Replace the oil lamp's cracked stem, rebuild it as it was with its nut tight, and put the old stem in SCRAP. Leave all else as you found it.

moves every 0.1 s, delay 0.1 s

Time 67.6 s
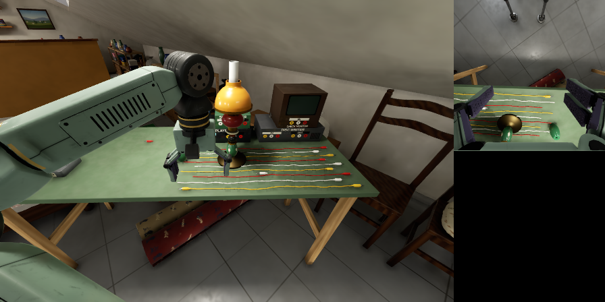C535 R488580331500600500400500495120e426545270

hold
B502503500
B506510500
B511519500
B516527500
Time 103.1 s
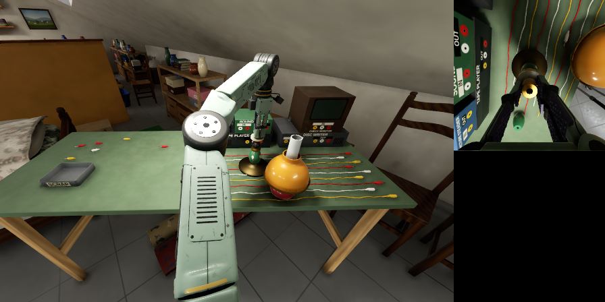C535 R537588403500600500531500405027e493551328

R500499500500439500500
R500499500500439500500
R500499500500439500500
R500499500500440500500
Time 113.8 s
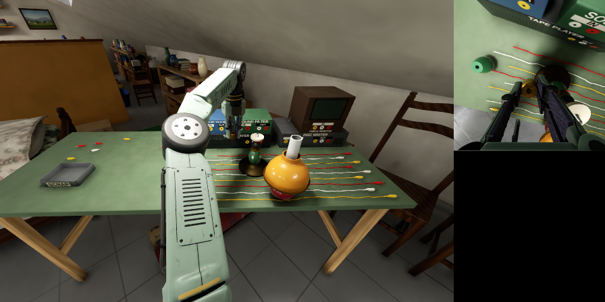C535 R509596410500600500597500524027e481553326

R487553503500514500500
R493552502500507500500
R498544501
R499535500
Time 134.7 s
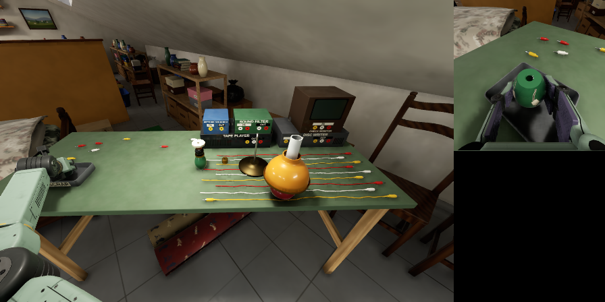C535 R332623385448557564578500563052e417587273

R500506500
hold
hold
hold
R500500500501500500528
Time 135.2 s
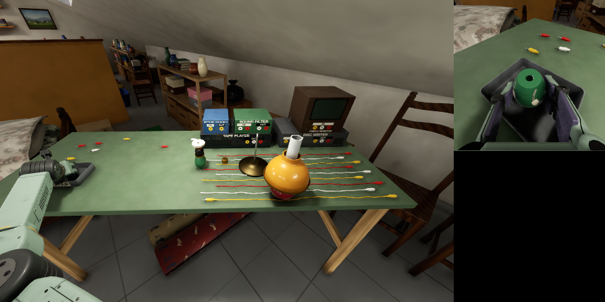C535 R332626386448557564578500563052e417589274

hold
R501500500500500500500
R501500500
hold
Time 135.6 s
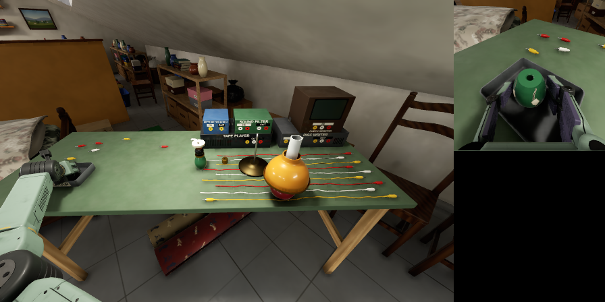C535 R332626386448557564578500563067e417590273

hold
R502498497
R506493493
R511486485
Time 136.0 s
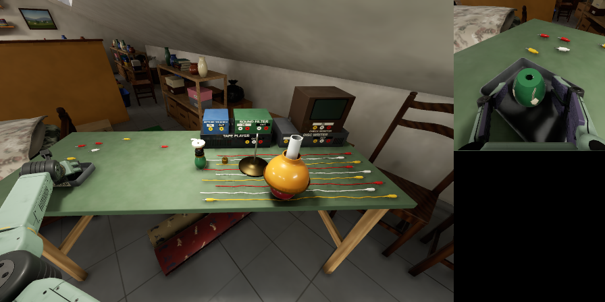C535 R333626385448557564578500563080e417589272

R519479476
R523476472
R524476474
R524483483500502499500
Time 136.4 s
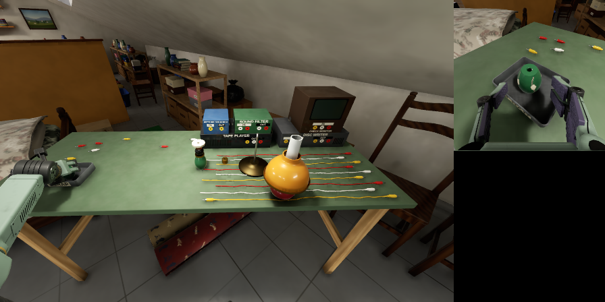C535 R340618377448557564578500563080e413584257

R524492495500504499500
R530498505500507500500
R539501511499510500500
R550502515499513500500
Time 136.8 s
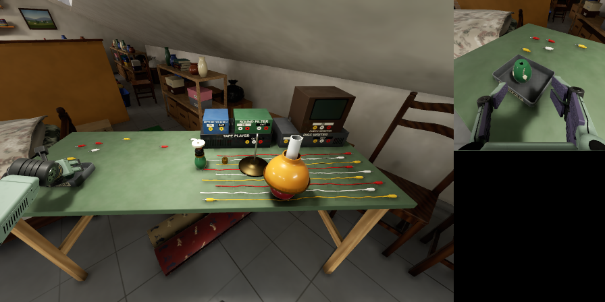C535 R350614373451557566581500559080e413581248

R557503516500514499500e500500493
R562504516500516499500e500499494
R563503516500516500500e500499497
R563503516500517500500
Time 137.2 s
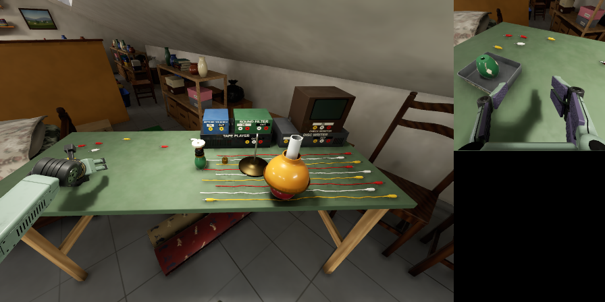C535 R373615379465557574591500542080e413581245

R564503515500517500500
R562502513500517499500
R564502512500518499500
R562502510500518500500
